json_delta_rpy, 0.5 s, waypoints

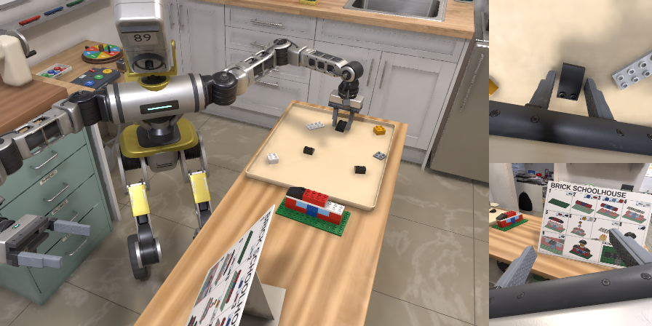R 640 -246 213, 40 91 -7, 87 -36 33, 110. L 149 640 22, 0 0 -100, -72 -69 1, 44. Base. Camera 1235 -91 818, -75 25 -61, 31 95 1

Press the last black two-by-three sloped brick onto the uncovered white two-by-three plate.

{"right": {"position": {"x": 0.1, "y": -0.2, "z": 0.1}}, "left": {"position": {"x": 0.0, "y": 0.0, "z": -1.1}, "grip": 0.03}, "base": {"forward": -0.2, "left": 0.0, "turn_left": 0.0}}
